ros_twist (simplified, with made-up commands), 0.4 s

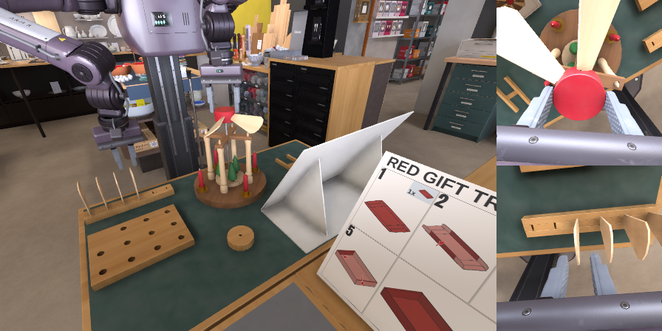R 316 -262 147, -17 0 -99, 0 -100 0, 26. L 405 26 278, 0 0 -100, -62 -78 0, 63. Base. Camera 1029 -287 483, -73 46 -50, 54 84 -3

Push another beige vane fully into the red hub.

right_twist: {linear: {x: -0.001, y: 0.001, z: -0.097}, angular: {x: 0.01, y: 0.02, z: 0.02}}
right_gripper: {position: 0.026}
left_twist: {linear: {x: 0.000, y: 0.000, z: 0.000}, angular: {x: 0.00, y: 0.00, z: 0.00}}
left_gripper: {position: 0.053}
cmd_vel: {linear: {x: 0.000, y: 0.000}, angular: {z: 0.000}}
